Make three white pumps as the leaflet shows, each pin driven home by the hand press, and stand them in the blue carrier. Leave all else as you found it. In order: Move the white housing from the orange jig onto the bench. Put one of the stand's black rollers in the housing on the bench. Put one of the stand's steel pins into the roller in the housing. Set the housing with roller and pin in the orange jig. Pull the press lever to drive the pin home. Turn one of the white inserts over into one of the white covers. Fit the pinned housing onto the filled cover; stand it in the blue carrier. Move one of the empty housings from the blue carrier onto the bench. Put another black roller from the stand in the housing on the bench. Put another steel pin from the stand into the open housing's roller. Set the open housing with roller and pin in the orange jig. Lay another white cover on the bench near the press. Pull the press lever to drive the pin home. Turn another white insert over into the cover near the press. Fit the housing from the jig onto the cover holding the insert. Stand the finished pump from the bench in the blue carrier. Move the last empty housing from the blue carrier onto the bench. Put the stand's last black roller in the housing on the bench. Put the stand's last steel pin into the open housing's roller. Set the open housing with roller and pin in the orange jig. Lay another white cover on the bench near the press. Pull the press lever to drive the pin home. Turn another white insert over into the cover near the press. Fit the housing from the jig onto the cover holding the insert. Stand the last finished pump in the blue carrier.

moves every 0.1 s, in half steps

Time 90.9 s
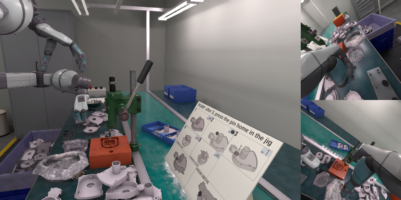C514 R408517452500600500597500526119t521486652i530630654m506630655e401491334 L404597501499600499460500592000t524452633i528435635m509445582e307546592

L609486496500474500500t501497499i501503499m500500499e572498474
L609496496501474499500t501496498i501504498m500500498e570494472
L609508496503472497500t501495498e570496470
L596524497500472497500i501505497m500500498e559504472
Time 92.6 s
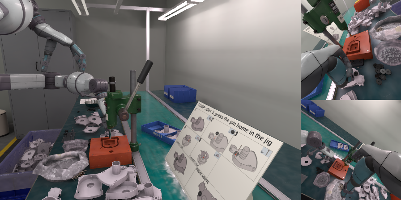C514 R408517452500600500597500526119t521486652i530630654m506630655e401491334 L437602501500600500434500575000t524452633i528435635m509445581e327548583

L496526504
L499518501
L500512500
hold
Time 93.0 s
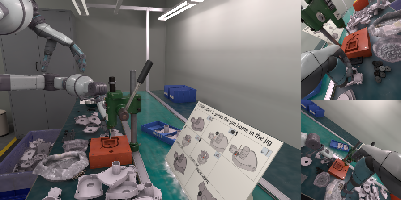C514 R408517452500600500597500526119t521486652i530630654m506630655e401491334 L436606501503600500435501576000t524452633i528435635m509445581e326550584

hold
hold
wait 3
L500500500499500496500
hold
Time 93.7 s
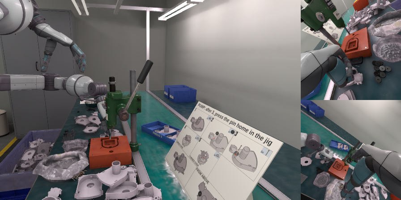C514 R408517452500600500597500526119t521486652i530630654m506630655e401491334 L436607501503600500435502576000t524452633i528435635m509445581e326550584

L499500501499500496500
hold
hold
hold
hold
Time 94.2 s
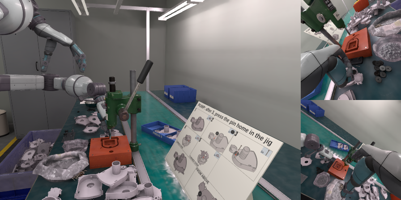C514 R408517452500600500597500526119t521486652i530630654m506630655e401491334 L436607501505600499435504576000t524452633i528435635m509445581e325551585

L500500500499500501500
L501500501498500504500
L501500501498500504500
hold
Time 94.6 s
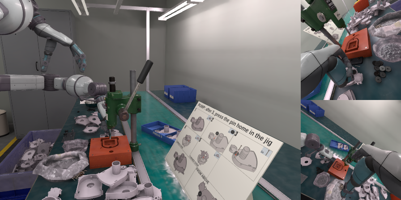C514 R408517452500600500597500526119t521486652i530630654m506630655e401491334 L436606501503600499435503576000t524452633i528435635m509445581e325551584

hold
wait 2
L500500500497500500500
L501500501494500500500
hold
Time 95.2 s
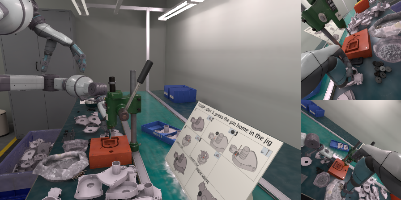C514 R408517452500600500597500526119t521486652i530630654m506630655e401491334 L437606501503600496435505576000t524452633i528435635m509445581e325551584

hold
L500500500499500501500
hold
Lt502497499m500500501
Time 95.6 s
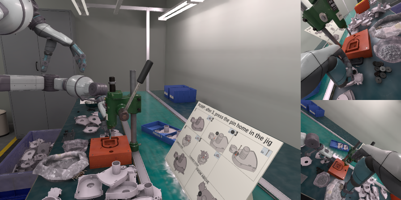C514 R408517452500600500597500526119t521486652i530630654m506630655e401491334 L437606501503600495435505575000t524452633i528435635m509445581e325552584

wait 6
L499500501
hold
hold
hold
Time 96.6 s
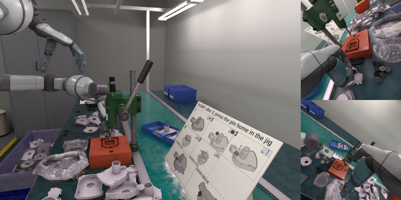C514 R408517452500600500597500526119t521486652i530630654m506630655e401491334 L436606502503600495435505575000t525452633i528435635m509445582e325552584

L500482497506500500500
L499466496510500499500
L500468494e507476499
Le504484499
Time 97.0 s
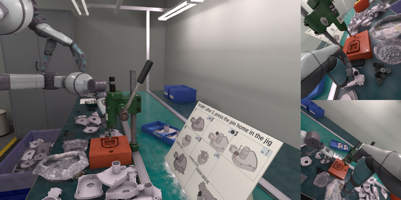C514 R408517451500600500597500526119t521486652i530630654m506630655e401491334 L436602501503600500435502576000t525452633i528435635m509445582e326549584

L500500500501500501500
hold
hold
hold
hold
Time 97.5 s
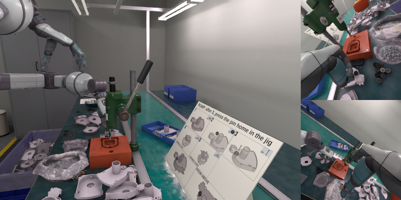C514 R408517452500600500597500526119t521486652i530630654m506630655e401491334 L436602501503600500435501576000t525452633i528435635m509445582e326548584

L501508501494500505500
L501518501491500511500
L503526503491500511500
L501524501496500507500
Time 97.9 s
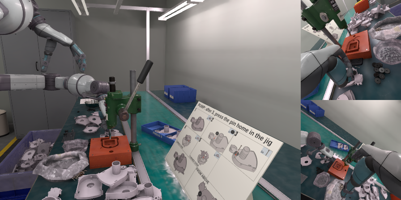C514 R408517452500600500597500526119t521486652i530630654m506630655e401491334 L436605501497600496435501576000t525452633i528435635m509445582e327550583

L500516503
hold
hold
hold
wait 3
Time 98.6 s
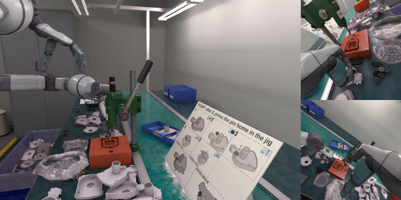C514 R408517452500600500597500526119t521486652i530630654m506630655e401491334 L436607501496600495434501576000t525452633i528435635m509445582e327551583

L500500500494500500500
L500500503492500500500
hold
L501500501497500500500
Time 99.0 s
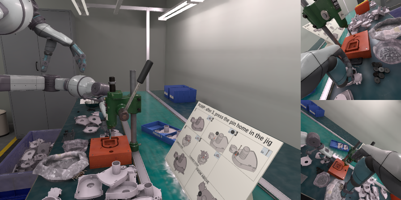C514 R408517452500600500597500526119t521486652i530630654m506630655e401491334 L436607502496600492434504575000t525452633i528435635m509445582e326552583

hold
hold
hold
hold
L500500500500500503500
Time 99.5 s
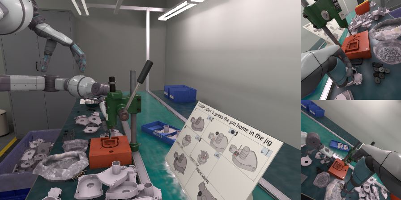C514 R408517452500600500597500526119t521486652i530630654m506630655e401491334 L436607502496600491435504575000t525452633i528435635m509445582e326552583

L500500500501500507500
hold
hold
L500500500
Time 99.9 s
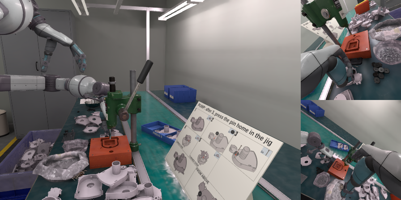C514 R408517452500600500597500526119t521486652i530630654m506630655e401491334 L436607502493599492434502576000t525452633i528435635m509445582e328552583

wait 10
L500500500497500500500
L499500501493500498500
L500500503
hold
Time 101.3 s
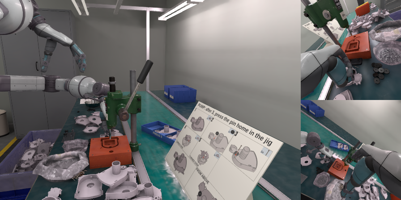C514 R408517452500600500597500526119t521486652i530630654m506630655e401491334 L436607502494599489434504575000t525452633i528435635m509445582e327553583

hold
hold
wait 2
L500504500
Lt500498499
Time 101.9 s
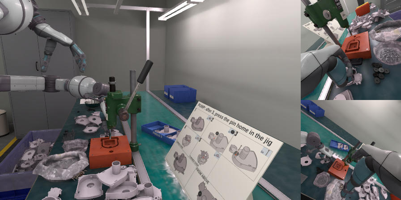C514 R408517452500600500597500526119t521486652i530630654m506630655e401491334 L436607502494599489434504575000t525452633i528435635m509445582e327553583

L500504500
hold
hold
hold
